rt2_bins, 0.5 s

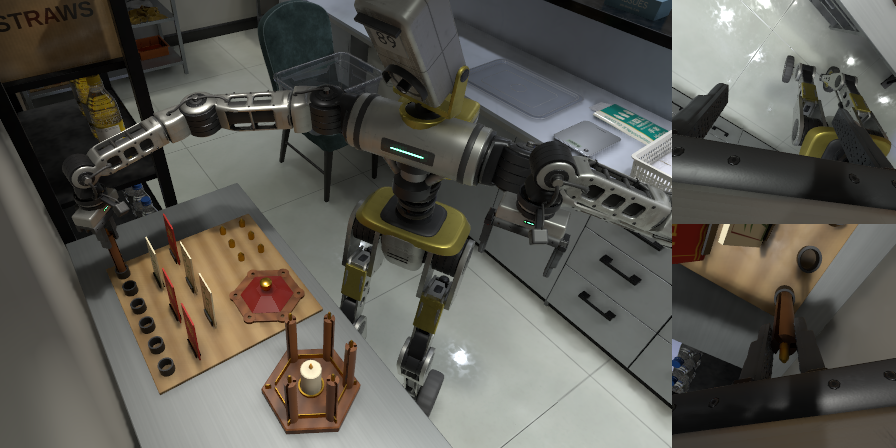R 441 -612 143, 0 0 -100, 95 30 0, 23. L 220 271 354, 0 0 -100, 0 -100 0, 110. Base. Camera 925 259 1010, -65 -33 -69, -48 88 3

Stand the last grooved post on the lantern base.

0 128 128 152 128 128 128 255 128 128 128 128 128 128 0 128 128 128
